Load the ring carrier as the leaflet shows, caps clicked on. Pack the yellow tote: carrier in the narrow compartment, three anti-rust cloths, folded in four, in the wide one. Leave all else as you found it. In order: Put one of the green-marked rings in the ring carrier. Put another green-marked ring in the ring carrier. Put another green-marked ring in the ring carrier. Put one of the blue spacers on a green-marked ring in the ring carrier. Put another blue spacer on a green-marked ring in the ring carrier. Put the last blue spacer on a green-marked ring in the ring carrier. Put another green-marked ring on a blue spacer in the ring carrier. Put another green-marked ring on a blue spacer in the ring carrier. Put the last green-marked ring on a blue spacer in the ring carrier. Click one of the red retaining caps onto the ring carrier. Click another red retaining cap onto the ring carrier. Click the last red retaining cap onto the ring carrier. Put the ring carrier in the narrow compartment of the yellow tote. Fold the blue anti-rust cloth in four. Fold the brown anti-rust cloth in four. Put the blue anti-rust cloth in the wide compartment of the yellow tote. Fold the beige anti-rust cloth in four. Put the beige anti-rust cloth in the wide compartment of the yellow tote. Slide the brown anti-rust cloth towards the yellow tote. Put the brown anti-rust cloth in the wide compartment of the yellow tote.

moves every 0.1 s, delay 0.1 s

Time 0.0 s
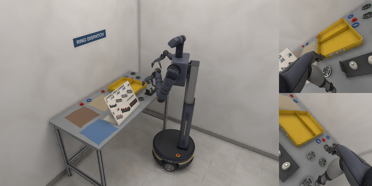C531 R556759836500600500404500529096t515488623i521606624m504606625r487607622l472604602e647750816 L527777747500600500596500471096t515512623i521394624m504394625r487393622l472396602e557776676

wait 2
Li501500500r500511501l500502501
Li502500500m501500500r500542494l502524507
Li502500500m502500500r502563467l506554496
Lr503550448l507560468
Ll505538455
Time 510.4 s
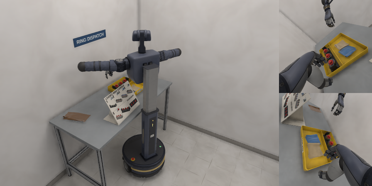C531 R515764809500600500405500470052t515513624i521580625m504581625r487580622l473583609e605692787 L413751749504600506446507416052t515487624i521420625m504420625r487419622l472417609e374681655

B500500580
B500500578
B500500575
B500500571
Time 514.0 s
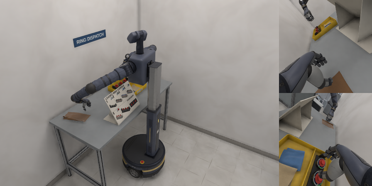C531 R451764792500600500432500427052t515513624i521580625m504581625r487580622l472583609e540692818 L369794656504600508457509410052t515487624i521420625m504420625r487419622l472417609e404702595

L497519492499503500500
L498514495
L499509497500501500500
L499504498
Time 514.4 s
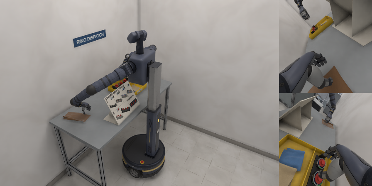C531 R451764792500600500432500427052t515513624i521580625m504581625r487580622l473583609e540692818 L367802653504600508454509412052t515487624i521420625m504420625r487419622l472417609e403707600

L500501499
hold
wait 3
L500503499
L501506499
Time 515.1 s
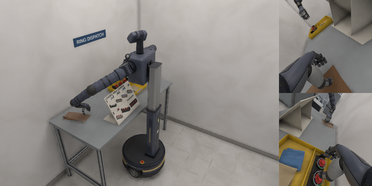C531 R451764792500600500432500427052t515513624i521580625m504581625r487580622l473583609e540692818 L367803652505600508454509412052t515487624i521420625m504420625r487419622l472417609e403708600

L502509499
L502510499
L502510499
L502510499e504510502
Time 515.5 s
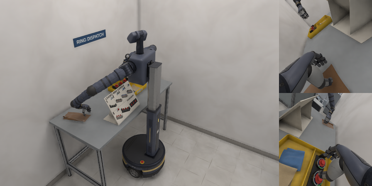C531 R451764792500600500432500427052t515513624i521580625m504581625r487580622l473583609e540692818 L368807651505600508454509412052t515487624i521420625m504420625r487419622l472417609e404711601

L502508499500501501500
L502507499
hold
hold
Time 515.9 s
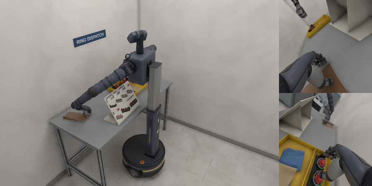C531 R451764792500600500432500427052t515513624i521580625m504581625r487580622l473583609e540692818 L368811651504600508453509412052t515487624i521420625m504420625r487419622l472417609e405714602

hold
hold
L500500499
hold
L500500499
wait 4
L500501500
hold
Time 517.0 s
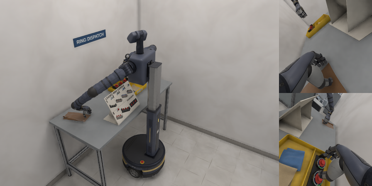C531 R451764792500600500432500427052t515513624i521580625m504581625r487580622l473583609e540692818 L368811651504600508453509412052t515487624i521420625m504420625r487419622l472417609e405714602

hold
L500500500
hold
L500501500
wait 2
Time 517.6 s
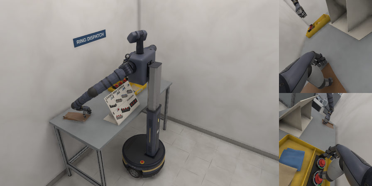C531 R451764792500600500432500427052t515513624i521580625m504581625r487580622l473583609e540692818 L368812651504600508453509412052t515487624i521420625m504420625r487419622l472417609e405714603

hold
L501500502500499500500
L503500506500498500500
L504500509500497500500
L504500511
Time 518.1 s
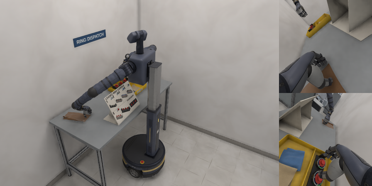C531 R451764792500600500432500427052t515513624i521580625m504581625r487580622l472583609e540692818 L369812653504600508454509411052t515487624i521420625m504420625r487419622l472417609e405714602

L505500512500498500500
L505500513500497500500
L505500512500497500500
L506500513500497500500
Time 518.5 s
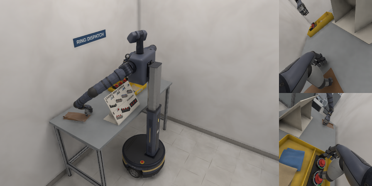C531 R451764792500600500432500427052t515513624i521580625m504581625r487580622l473583609e540692818 L371812658504600508458509410052t515487624i521420625m504420625r487419622l472417609e405714602

L506500514500497500500
L506500515500497500500
L506500515500496500500
L506500515500496500500
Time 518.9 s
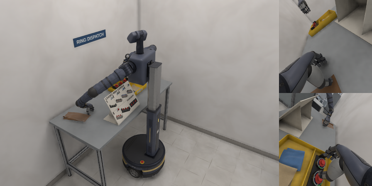C531 R451764792500600500432500427052t515513624i521580625m504581625r487580622l473583609e540692818 L373812664503600508462508408052t515487624i521420625m504420625r487419622l472417609e405714602

L506500515500497500500
L506500516500497500500
L506501515500497500500
L506502515500497500500
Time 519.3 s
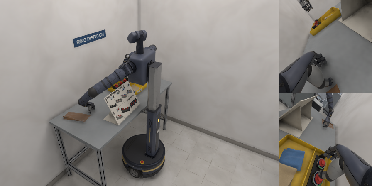C531 R451764792500600500432500427052t515513624i521580625m504581625r487580622l473583609e540692818 L376812671503600507467508406052t515487624i521420625m504420625r487419622l472417609e405715603

L506501515501496500500
L506500515501496500500
L506499513500497500500
L506500513500498500500
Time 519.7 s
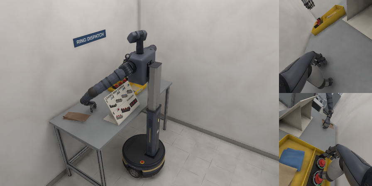C531 R451764792500600500432500427052t515513624i521580625m504581625r487580622l473583609e540692818 L378812677503600508472509404052t515487624i521420625m504420625r487419622l472417609e405716604

L505500512500497500500
L505501512500497500500
L504501511500498500500
L504501510500498500500
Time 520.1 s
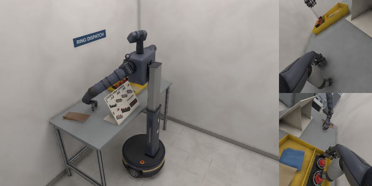C531 R451764792500600500432500427052t515513624i521580625m504581625r487580622l473583609e540692818 L380813682502600508476508403053t515487624i521420625m504420625r487419622l472417609e404716606

L504501508
L502501504500499500500t500499501
Lt500498501
hold
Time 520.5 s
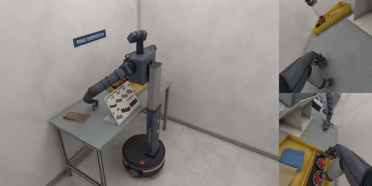C531 R451764792500600500432500427052t515513624i521580625m504581625r487580622l473583609e540692818 L382812685502600508478508403054t515488624i521420625m504420625r487419622l472417609e403716607

hold
L499497497501501500500t500497500
L498493495
L497489492501502500500t500499500
L497487489501504500500t500501499
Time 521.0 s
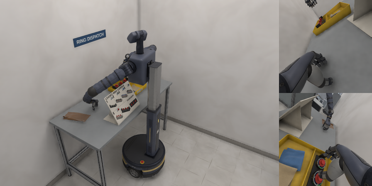C531 R451764792500600500432500427052t515513624i521580625m504581625r487580622l472583609e540692818 L381811684502600508477508403051t515486625i521420625m504420625r487419622l472417609e404715606

L493489482501505500500
L490494477501505500500t500501500
L488498471500506500500e503496492
L487499467500507500500e501495494
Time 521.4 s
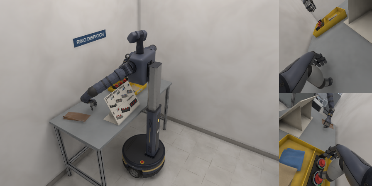C531 R451764792500600500432500427052t515513624i521580625m504581625r487580622l473583609e540692818 L378807677502600509471510405052t515487624i521420625m504420625r487419622l472417609e405713601

L486499466500508500500
L487500466500508500500
L488500470500507500500
L489500473499505500500
